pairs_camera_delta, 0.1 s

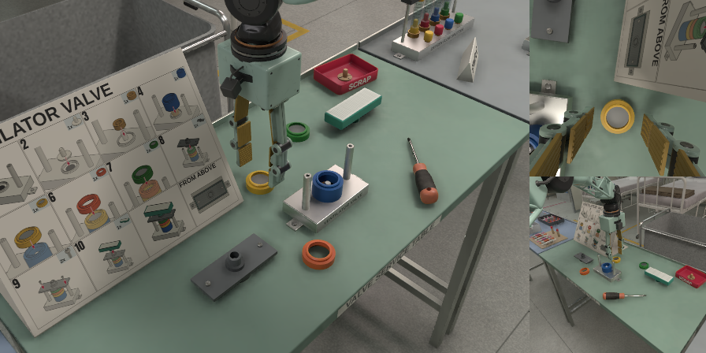R -9 -25 1066, 0 75 66, -70 -47 54, 74. Camera 736, 0 -75 -66

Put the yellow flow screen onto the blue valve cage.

position x=+0 y=+14 z=+13 rotation rx=+0.0 ry=-0.1 rz=+0.1
